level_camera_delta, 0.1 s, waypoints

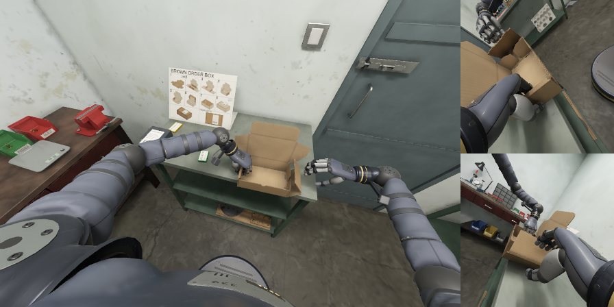R 334 539 322, -63 77 13, -71 -63 30, 59, tips 15 10 124, 21 83 125, 4 84 125, -12 84 121, -28 86 110. L 50 612 395, -3 100 3, -95 -4 30, 3, tips 17 -39 122, 17 -57 124, 3 -57 123, -13 -56 120, -27 -55 109. Base. Head 15 50. Camera 1473, 0 77 64, 100 0 0

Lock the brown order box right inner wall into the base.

R433514513513491506499t500500500i500500500m500500500r500500500l500500500 L500509500500500501497t504466481i503520491m502508497r501503499l500501500 B500500500 E499500
